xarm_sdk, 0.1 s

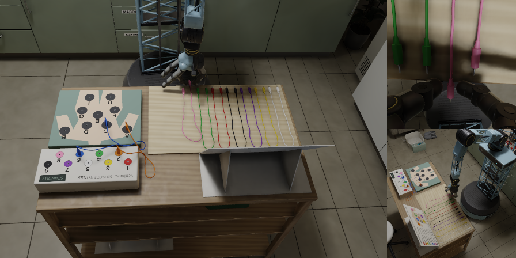R 579 22 822, 0 0 -100, -12 -99 0, 18, tips 0 -25 175, 30 120 161, 0 17 177, -30 123 158. Base. Camera 1691 -246 1970, -58 16 -80, 19 98 6
arm.set_servo_cartesian([579.3, 22.0, 822.0, -180.0, 0.0, -7.2])
arm.set_gripper_position(103)
arm.move_thumb(0.0, -24.7, 175.1)
arm.move_index(30.3, 120.3, 161.0)
arm.move_middle(0.0, 17.0, 176.7)
arm.move_ring(-30.3, 123.3, 157.5)
base.move(0.0, 0.0, 0.0)

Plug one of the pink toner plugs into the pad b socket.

arm.set_servo_cartesian([566.1, 23.7, 818.8, -180.1, 0.1, -7.1])
arm.set_gripper_position(135)
arm.move_thumb(0.0, -25.3, 176.0)
arm.move_index(30.3, 125.1, 157.1)
arm.move_middle(0.0, 22.6, 178.6)
arm.move_ring(-30.3, 124.6, 156.8)
